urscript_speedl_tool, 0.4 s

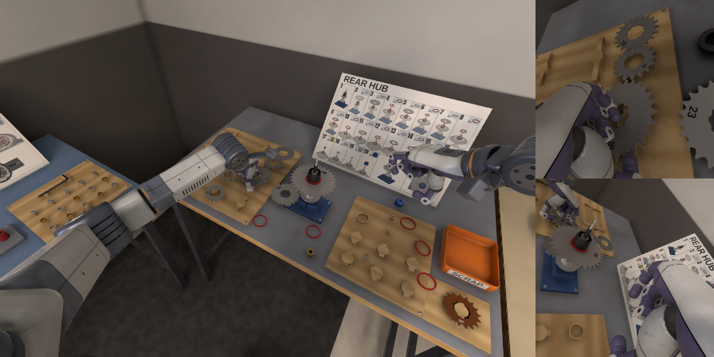R 298 398 372, -10 98 18, -48 -21 86, 30, tips 16 15 107, 16 79 108, 6 43 74, -10 40 66, -21 39 59. L -44 586 560, 12 99 -10, -12 -8 -99, 27, tips 16 -18 106, 16 -76 108, 6 -44 74, -10 -40 66, -22 -39 60. Base. Head 13 45. Camera 596, 0 71 70, 100 0 0

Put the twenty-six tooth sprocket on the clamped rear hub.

speedl(in_tool([0.000, 0.000, 0.000, 0.00, 0.00, 0.00]), a=5) # right
rq_move(174) # right
set_thumb([0.000, 0.000, 0.000]) # right
set_index([0.000, 0.000, 0.000]) # right
set_middle([0.000, 0.000, 0.000]) # right
set_ring([0.000, 0.000, 0.000]) # right
set_little([0.000, 0.000, 0.000]) # right
speedl(in_tool([-0.001, 0.000, 0.005, 0.00, 0.00, 0.00]), a=5) # left
rq_move(209) # left
set_thumb([0.003, -0.025, 0.000]) # left
set_index([0.004, 0.026, -0.001]) # left
set_middle([0.000, 0.000, 0.000]) # left
set_ring([0.000, 0.000, 0.000]) # left
set_little([0.000, 0.000, 0.000]) # left
set_base([0.000, 0.000, 0.000])
set_head([0.00, 0.00])
